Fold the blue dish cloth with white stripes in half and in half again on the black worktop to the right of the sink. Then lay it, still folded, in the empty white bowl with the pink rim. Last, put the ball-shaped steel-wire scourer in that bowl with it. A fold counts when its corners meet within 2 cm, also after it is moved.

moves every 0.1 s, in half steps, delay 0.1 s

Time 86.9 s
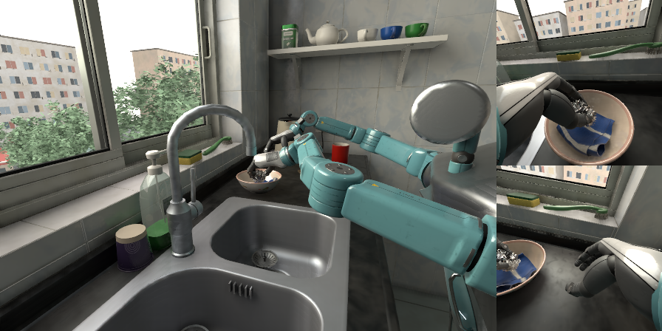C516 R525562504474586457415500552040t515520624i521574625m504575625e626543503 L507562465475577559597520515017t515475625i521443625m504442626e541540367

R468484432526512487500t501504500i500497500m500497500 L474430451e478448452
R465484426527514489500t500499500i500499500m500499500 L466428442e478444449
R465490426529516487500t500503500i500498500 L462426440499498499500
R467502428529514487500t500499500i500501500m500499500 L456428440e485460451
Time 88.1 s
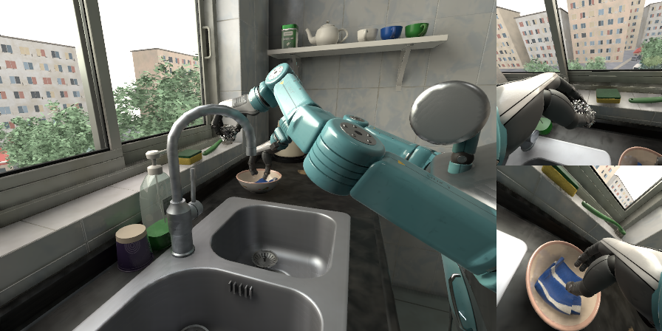C516 R508569469491599509429488569036t515522624i521573625m504572625e594531484 L483519432476578558597518517017t515475625i521443625m504442626e535519343

R499534496
R499520499 L501500501
hold
hold
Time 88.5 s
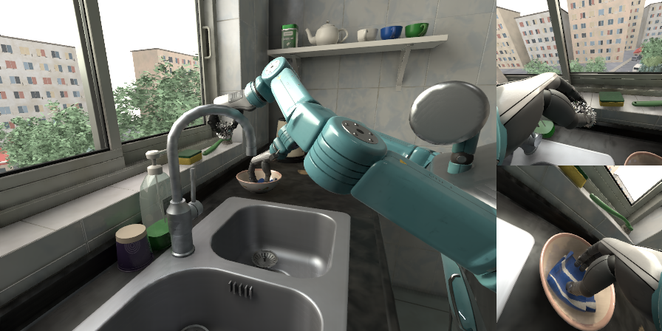C516 R508575468491599509429488569036t515522624i521573625m504572625e594533484 L482518431476577558597518517017t515475625i521443625m504442626e535518343

hold
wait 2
R501500501
hold
R501500501
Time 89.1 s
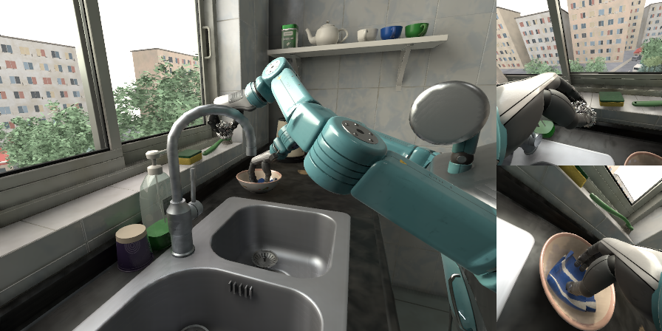C516 R508575468492599508429488569036t515522624i521573625m504572625e594533484 L482518431476577558597518517017t515475625i521443625m504442626e535518343

Rt500499500
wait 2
R500504500
R499504501503498503500e504496502
R494502505508498509500
R490500509515500516500t500500501
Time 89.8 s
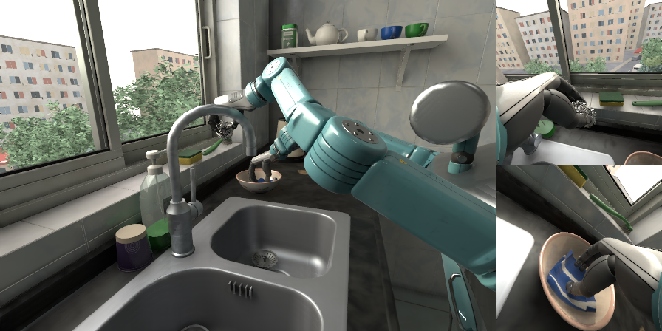C516 R508574469488599511429484568036t515521624i521573625m504572625e595533484 L482518431476577558597518517017t515475625i521443625m504442626e535518343

R490500512520500519500
R488500514522500521500
R488502514520500519500
R488500514516500518500
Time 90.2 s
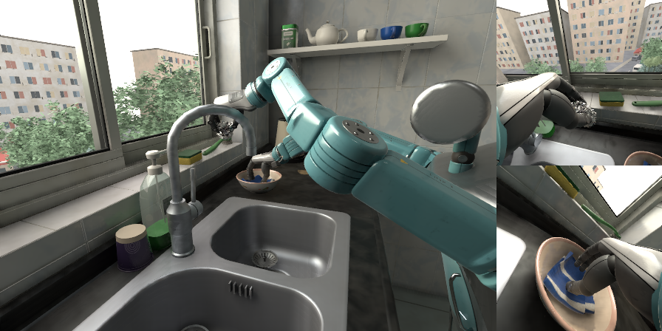C516 R505573472475593525433464565035t515523625i521573625m504572625e595533485 L482518431476577558597518517017t515475625i521443625m504442626e535518343

R492492510503500503500t499498500
R497484506489500488500
R502482496481500479500
R506488492478500479500 L500498500
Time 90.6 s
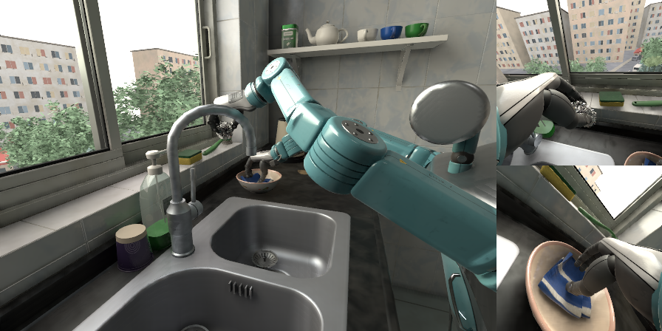C516 R504571473480596520431472566037t515521625i521573625m504572625e595532484 L482518431476577558597518517017t515475625i521443625m504442626e535518343

R509498489477500478500
R513504488478500476500t501501499
R512504486481500479500
R509502492484500485500
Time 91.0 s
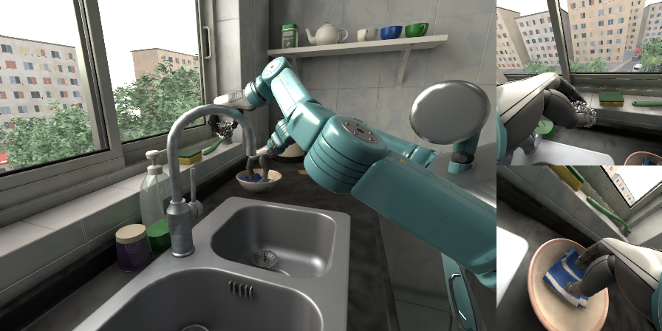C516 R507571469496600504428494569036t515522624i521573625m504572625e593531483 L482518431476577558597518517017t515475625i521443625m504442626e535518343

R504502496489500491500
hold
hold
hold
R502510496501508499500
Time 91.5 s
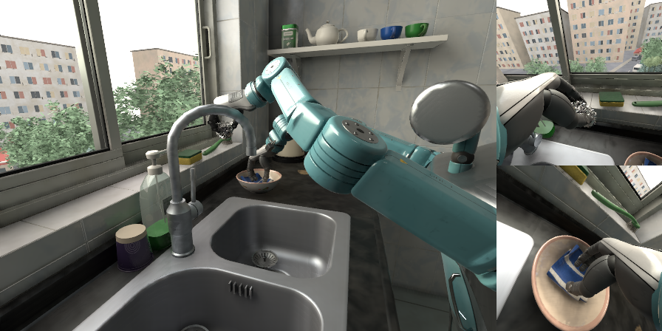C516 R508571469500600499428500569036t515522624i521573625m504572625e593532482 L482518431476577558597518517017t515475625i521443625m504442626e535518343

R505520493500514497500
R505524493500512497500
R503520497
R499512499
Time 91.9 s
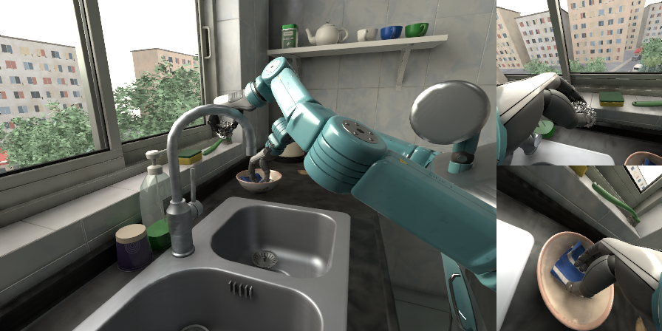C516 R509575468501600500433501575036t515522624i521573625m504572625e591533481 L482518431476577558597518517017t515475625i521443625m504442626e535518343

hold
R500506500
Ri501500500
Rm500501501
Rt500501501i501498501m500498501
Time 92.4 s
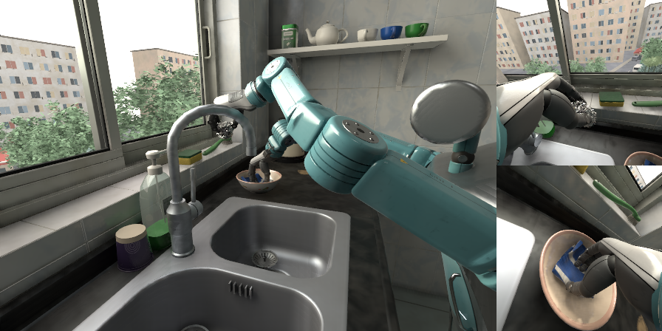C516 R509576468501600500434500575035t515522624i521572625m504571625e591533481 L482518431476577558597518517017t515475625i521443625m504442626e535518343

R500508500t500503500i500496500m500496500
Rt500504500i500495500m500495500
Rt500505500i500494500m500495500
Rm500496500
Rt500504500i500495500m500496500
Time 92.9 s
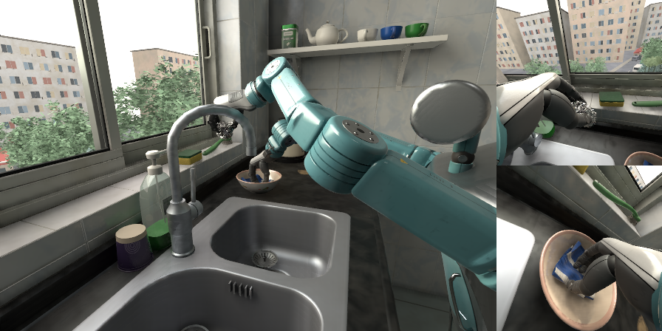C516 R509576468501600500433500575025t516526624i521566625m504566625e591533481 L482518431476577558597518517017t515475625i521443625m504442626e535518343

Rt500504500i500495500m500496500
Rt500504500i500495500m500496500
Rt499504500i500495500m500496500
Rt499505500i500495500m500496500
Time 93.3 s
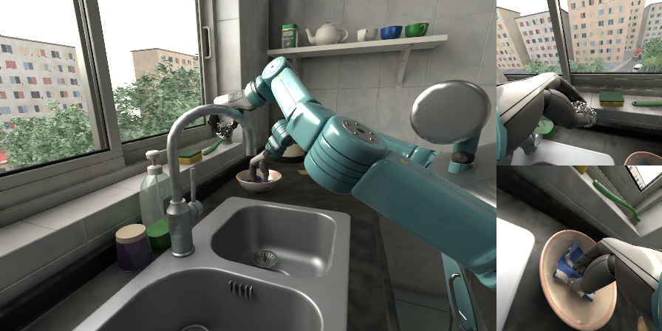C516 R509576467501600500433500575016t515530624i521560625m504561625e591533481 L482518431476577558597518517017t515475625i521443625m504442626e535518343

Rt500505500i500495500m500496501
Rt500506500i500495500m500496501
Rt500506500i500495500m500495500
Rt500507500i500494500m500495500
